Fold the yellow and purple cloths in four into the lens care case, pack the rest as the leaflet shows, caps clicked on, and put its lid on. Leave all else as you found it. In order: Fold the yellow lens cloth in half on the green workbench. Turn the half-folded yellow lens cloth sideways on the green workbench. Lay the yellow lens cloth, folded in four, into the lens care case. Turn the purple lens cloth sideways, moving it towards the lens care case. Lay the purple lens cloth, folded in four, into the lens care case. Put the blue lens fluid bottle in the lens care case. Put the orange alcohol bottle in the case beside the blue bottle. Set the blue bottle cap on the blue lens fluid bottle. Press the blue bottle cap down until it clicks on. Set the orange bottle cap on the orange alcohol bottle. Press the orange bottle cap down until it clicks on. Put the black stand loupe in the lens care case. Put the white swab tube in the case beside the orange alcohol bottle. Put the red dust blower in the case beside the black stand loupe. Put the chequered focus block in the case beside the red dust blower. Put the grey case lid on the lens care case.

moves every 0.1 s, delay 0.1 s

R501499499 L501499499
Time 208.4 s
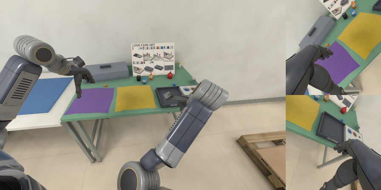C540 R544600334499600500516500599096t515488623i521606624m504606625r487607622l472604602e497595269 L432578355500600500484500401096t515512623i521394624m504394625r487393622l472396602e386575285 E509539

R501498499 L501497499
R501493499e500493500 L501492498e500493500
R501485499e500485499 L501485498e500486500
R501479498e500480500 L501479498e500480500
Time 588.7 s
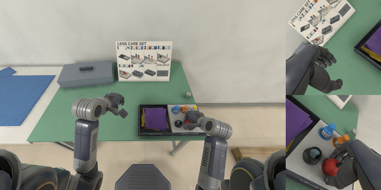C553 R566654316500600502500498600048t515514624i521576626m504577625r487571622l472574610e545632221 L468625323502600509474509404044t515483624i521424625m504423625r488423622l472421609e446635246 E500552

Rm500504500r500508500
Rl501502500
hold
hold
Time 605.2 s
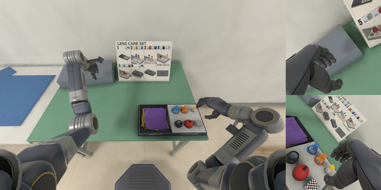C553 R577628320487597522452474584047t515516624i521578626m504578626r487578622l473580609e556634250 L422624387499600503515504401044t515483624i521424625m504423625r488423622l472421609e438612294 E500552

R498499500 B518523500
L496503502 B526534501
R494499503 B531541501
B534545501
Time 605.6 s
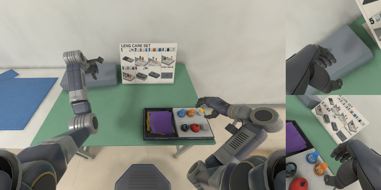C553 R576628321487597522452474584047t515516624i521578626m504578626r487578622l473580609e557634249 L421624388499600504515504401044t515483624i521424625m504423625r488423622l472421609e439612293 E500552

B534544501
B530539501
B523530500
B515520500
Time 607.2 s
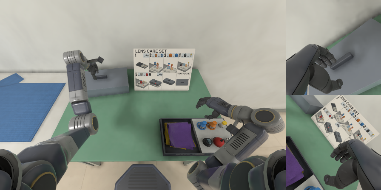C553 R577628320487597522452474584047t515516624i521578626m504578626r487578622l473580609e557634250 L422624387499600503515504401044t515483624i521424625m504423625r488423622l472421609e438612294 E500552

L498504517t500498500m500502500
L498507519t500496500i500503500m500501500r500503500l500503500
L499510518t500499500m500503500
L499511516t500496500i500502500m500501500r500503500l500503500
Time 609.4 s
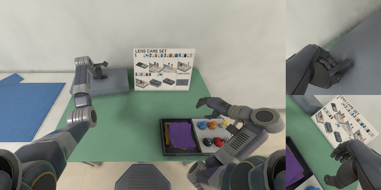C553 R577628320487597522452474584047t515516624i521578626m504578626r487578622l473580609e557634249 L421640401499600504515504401016t515470625i521439626m504439626r488440623l472437609e437606299 E500552

Lt501484495i500506497m500503498r500504498
Lt503471489i499512495m500505497r500504498
Lt504464483i499517493m500508496r500505498
Ll501502499
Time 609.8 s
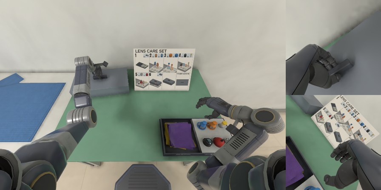C553 R577628320487597522452474584047t515516624i521578626m504578626r487578622l473580609e557634249 L421640401499600503514503401013t515468624i521440625m504440625r487440622l472442609e437606299 E500552

Lt504466484i499518493m501509496r501506498l501503499
hold
Ll500501500
hold
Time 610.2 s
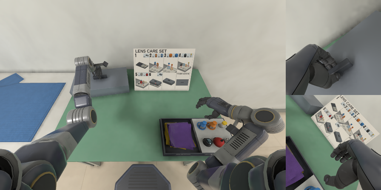C553 R577628320487597522452474584047t515516624i521578626m504578626r487578622l473580609e557634249 L421640401499600503514503401012t515467624i519440625m504440625r487440622l472443609e437606298 E500552

hold
hold
L499499499
hold
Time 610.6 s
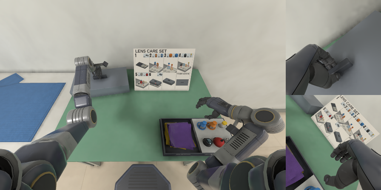C553 R577628320487597522452474584047t515516624i521578626m504578626r487578622l473580609e557634249 L421640401499600503514504401012t515467624i519440625m504440625r487440622l472443609e437606299 E500552

hold
hold
L500492498
L500484498
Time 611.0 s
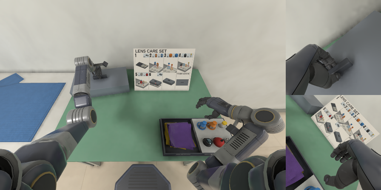C553 R577628320487597522452474584047t515516624i521578626m504578626r487578622l473580609e557634249 L420640401499600503514504401012t515467624i519440625m504440625r487441622l472443609e437606299 E500552

L500475498
L500469496t502468485i501520492l500501500
L501468492
L502470486t499468485i501522491r500502499
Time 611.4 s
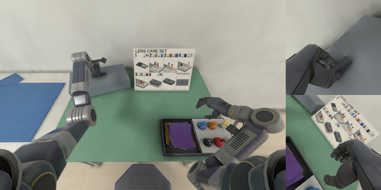C553 R577628320487597522452474584047t515516624i521578626m504578626r487578622l473580609e557634249 L420630400499600503515504401011t518466624i520438626m504441625r488444621l472444609e437604299 E500552

L503474479
L504475473
L505478470i496519492
L506482469
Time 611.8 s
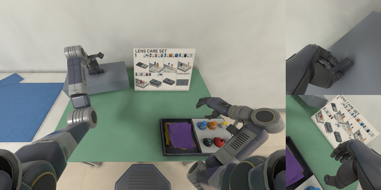C553 R577628320487597522452474584047t515516624i521578626m504578626r487578622l473580609e557634249 L422621392499600504515504401012t518467624i524440626m505440625r487441622l472444609e438607297 E500552

L507487470
L509491472499502499500
L512493472
L515493471500502500500
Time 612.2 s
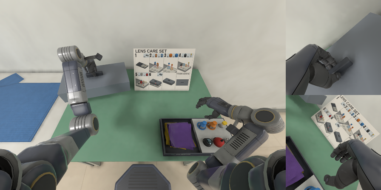C553 R577628320487597522452474584047t515516624i521578626m504578626r487578622l473580609e557634249 L425615378500600504513504401012t517467624i521439626m504440625r487442621l472444609e439614291 E500552

L518494471500503500500
L521494471500503500500
L523495472499503500500t499467485i499520492
L523496474499503499500
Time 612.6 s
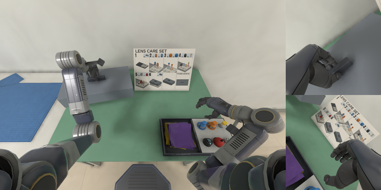C553 R577628320487597522452474584047t515516624i521578626m504578626r487578622l473580609e557634249 L434613365500600504510504401012t517467624i520439626m504440625r487442622l472444609e442620285 E500552

L524497476
L524497478500502500500
L524497480500502500500
L523497482500502500500
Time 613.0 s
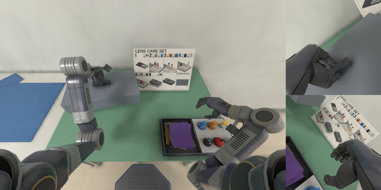C553 R577628320487597522452474584047t515516624i521578626m504578626r487578622l473580609e557634249 L443612357500600504506504400012t516466624i519439626m504440625r487442621l472444609e445622281 E500552

L524498483
L525498483499502500500
L526498483
L527498484500501500500t499468485i501521491
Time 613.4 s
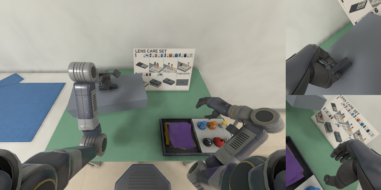C553 R577628320487597522452474584047t515516624i521578626m504578626r487578622l473580609e557634250 L454612349500600504504504400012t516466624i519439626m504440625r487442621l472444609e448625278 E500552

L528498485500502500500
L528498486
L528498486500501500500
L529498486500501500500
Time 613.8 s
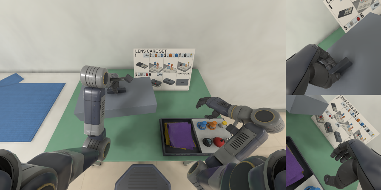C553 R577628320487597522452474584047t515516624i521578626m504578626r487578622l473580609e557634250 L466612343500600504502504400012t515467624i519439625m504440625r487442622l472444609e451626275 E500552

L531498488500502500500
L531498489
L532498490500501500500
L532498491500502500500
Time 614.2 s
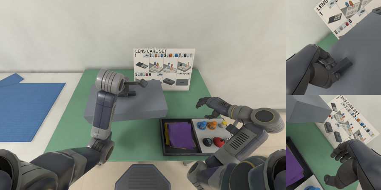C553 R577628320487597522452474584047t515516624i521578626m504578626r487578622l473580609e557634250 L480612338500600504499504400012t515467624i519440625m504440625r487442622l472444609e455626274 E500552

L531498492
L529498494500501499500
L523497496500501499500
L516498497
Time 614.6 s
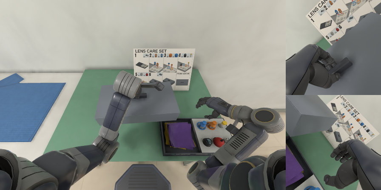C553 R577628320487597522452474584047t515516624i521578626m504578626r487578622l473580609e556634250 L494612335500600503497503400012t515467624i519439625m504440625r487442622l472444609e460625275 E500552

L508498497
hold
hold
Lt498468485
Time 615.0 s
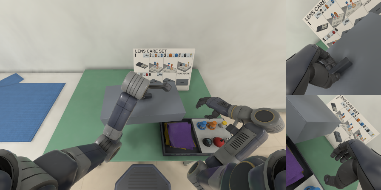C553 R577628320487597522452474584047t515516624i521578626m504578626r487578622l473580609e556634250 L499612334500600503497503400012t515467624i519439625m504440625r487442622l472444609e462624276 E500552

hold
hold
hold
L498498499
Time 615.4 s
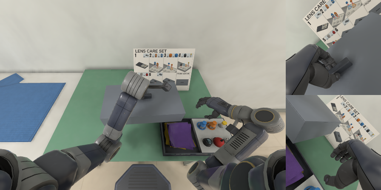C553 R577628320487597522452474584047t515516624i521578626m504578626r487578622l473580609e556634250 L498612334500600503497503400012t515467624i519440625m504440625r487441622l472444609e462624276 E500552

hold
hold
hold
B499498500
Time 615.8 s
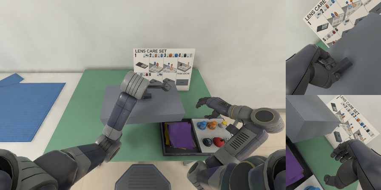C553 R577628320487597522452474584047t515516624i521578626m504578626r487578622l473580609e556634250 L498612334500600503497503400012t515467624i519440625m504440625r487441622l472444609e462624276 E500552

B496491500
B492481500
B488470500
B484461500
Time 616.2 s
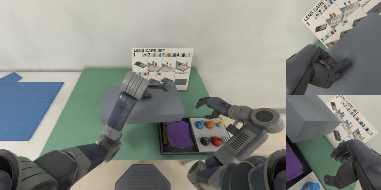C553 R578628319488597522452475584047t515516624i521578626m504578626r487578622l473580609e557634249 L499612334501600503497503400012t515467624i519440625m504440625r487441622l472444609e462624276 E500552

B480454500
B478449500
B477444501
B475441501
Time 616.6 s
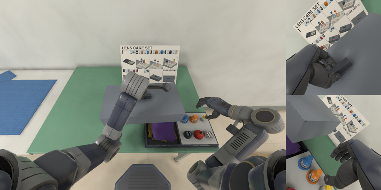C553 R577628320487597522452474584047t515516624i521578626m504578626r487578622l473580609e553634251 L498612334501600503497503400012t515467624i519440625m504440625r487441622l472444609e459624277 E500552

B474440500
Li501521491r501503499l499500500 B475441500
B476444500
B478448500
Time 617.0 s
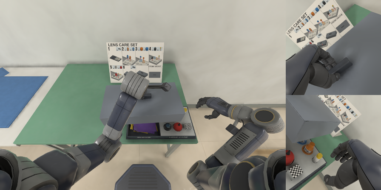C553 R577628320487597522452474584047t515516624i521578626m504578626r487578622l473580609e556634250 L498612334500600503497503400012t515467624i521440625m504440625r488441622l472444609e461624276 E500552

Li499519492m500509496 B480453500
B483460500
B487468500
B491477500
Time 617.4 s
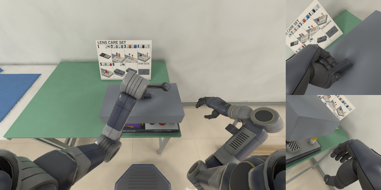C553 R576628320487597522452474584047t515516624i521578626m504578626r487578622l473580609e554634251 L498612334500600503497503400012t514467624i521440625m504440625r488440622l471444609e459624277 E500552

B494487500
hold
hold
hold
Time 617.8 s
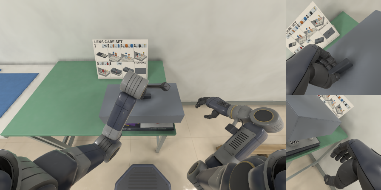C553 R576628320487597522452474584047t515516624i521578626m504578626r487578622l473580609e556634250 L497612334500600503497503400012t514467624i521440625m504440625r488440622l471444609e461624276 E500552

hold
Lt500468485r500505498l502501500
hold
hold
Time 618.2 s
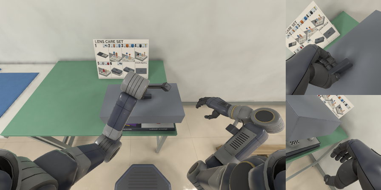C553 R577628320487597522452474584047t515516624i521578626m504578626r487578622l473580609e556634250 L498612334500600503497503400012t514467624i521440625m504440625r487440622l472444609e462624276 E500552

hold
hold
L499500498
L500501497
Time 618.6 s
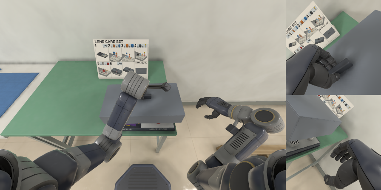C553 R577628320487597522452474584047t515516624i521578626m504578626r487578622l473580609e557634250 L498612334500600503497503400012t514467624i521440625m504440625r487440622l472444609e462624276 E500552

L500503497501500501500
L500504497
L500506497501500501500
L500506497
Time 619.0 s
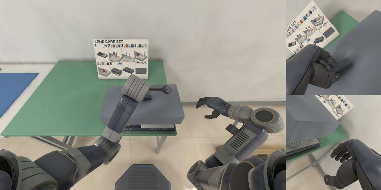C553 R577628320487597522452474584047t515516624i521578626m504578626r487578622l473580609e556634250 L498615333499600504497504400012t514467624i521440625m504440625r487440622l472444609e461625274 E500552

L500506496502500501500
L501506496t501468485l499500500
L501506497
L500506497501500501500
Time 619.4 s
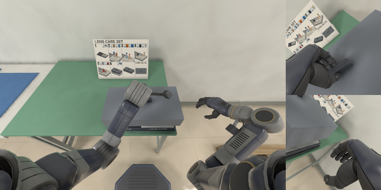C553 R577628320487597522452474584047t515516624i521578626m504578626r487578622l473580609e556634250 L499618332498600506497506400012t514467624i521440625m504440625r487440622l472444609e460627271 E500552

L500506497502500501500
L500506496
L500506496501500501500
L500506497501500501500
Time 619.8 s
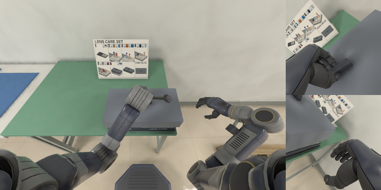C553 R577628320487597522452474584047t515516624i521578626m504578626r487578622l473580609e556634250 L499623331496600508497508400012t514467624i521440625m504440625r487440622l472444609e458629267 E500552

L501506497501500501500
L501506497501500501500
L500506497502500501500
L500505497
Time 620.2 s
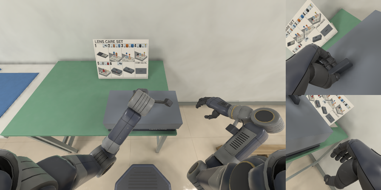C553 R577628320487597522452474584047t515516624i521578626m504578626r487578622l473580609e556634250 L500626331495599510497510401012t514467624i521440625m504440625r487440622l472444609e456630264 E500552

L500504497
L500502498
hold
L499498498
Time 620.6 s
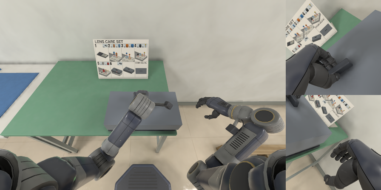C553 R577628320487597522452474584047t515516624i521578626m504578626r487578622l473580609e556634250 L500628330495599510496510401012t514467624i521440625m504440625r487440622l472444609e455631262 E500552

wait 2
L499498499
L499499499
L499501499
L499502500
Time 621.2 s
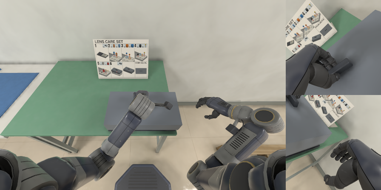C553 R577628320487597522452474584047t515516624i521578626m504578626r487578622l473580609e556634250 L500628330495599510496510401012t514467624i521440625m504440625r487440622l472444609e455631262 E500552

L498502500
L498502500
L498502500
L498502500
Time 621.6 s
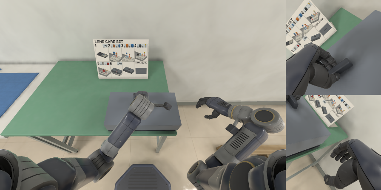C553 R577628320487597522452474584047t515516624i521578626m504578626r487578622l473580609e556634250 L500630331495599510497510401012t514467624i521440625m504440625r487440622l472444609e454632261 E500552

L498501500501501501500
L498500501
L498500501500500500500t502468486
L497499501
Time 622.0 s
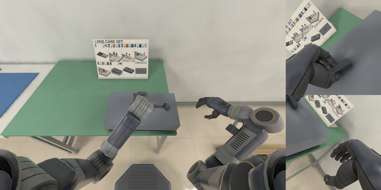C553 R577628320487597522452474584047t515516624i521578626m504578626r487578622l473580609e556634250 L499631332494599511496511401012t514467624i521440625m504440625r487440622l472444609e454632260 E500552

L497499501
L497498501
hold
L499498499
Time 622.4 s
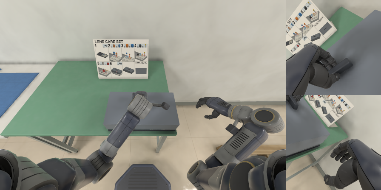C553 R577628320487597522452474584047t515516624i521578626m504578626r487578622l473580609e556634250 L498632333494599510496510401012t515467624i521440625m504440625r487440622l472444609e454632260 E500552

hold
hold
hold
hold
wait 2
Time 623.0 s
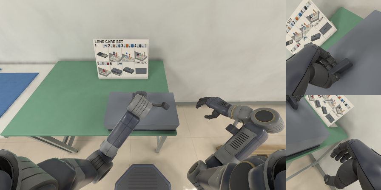C553 R577628320487597522452474584047t515516624i521578626m504578626r487578622l473580609e556634250 L498632333494599511496510401012t515467624i521440625m504440625r487440622l472444609e454632260 E500552

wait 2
L499498500
L499499500499500499500
L499499501
L499499501499500499500
L498500501499500499500
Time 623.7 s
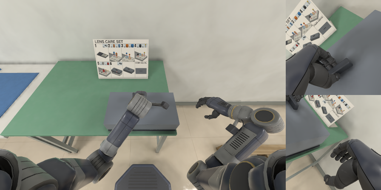C553 R577628320487597522452474584047t515516624i521578626m504578626r487578622l473580609e556634250 L498632333495599509496509401012t515467624i521440625m504440625r487440622l472444609e454632260 E500552

L498500500499500499500
L499500500499500500500r501504499l501500499
L499500500499500500500
L499500500499500499500
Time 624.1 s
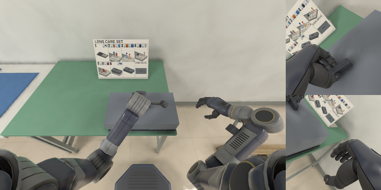C553 R577628320487597522452474584047t515516624i521578626m504578626r487578622l473580609e557634250 L498633334496600507496507400012t515467624i521440625m504440625r487440622l472444609e454632261 E500552

L498500500499500499500
L498500500498500499500
L499501499
L500501499
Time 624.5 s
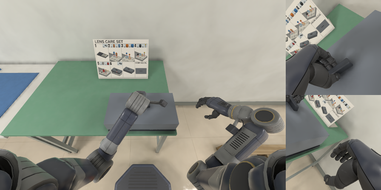C553 R577628320487597522452474584047t515516624i521578626m504578626r487578622l473580609e556634250 L498634334497600505496505400012t515467624i521440625m504440625r488440622l473444608e454632261 E500552

L499501499500500500500
L499501499
L499501499
L499502499
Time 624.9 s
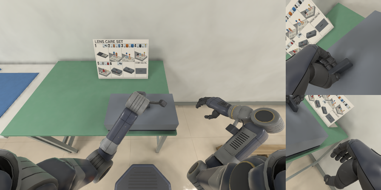C553 R577628320487597522452474584047t515516624i521578626m504578626r487578622l473580609e556634250 L498636334498600504496504400012t515467624i521440625m504440625r488440622l473444608e453632260 E500552

L499502499
L499502499499500499500
L500502499
L500502499500500500500
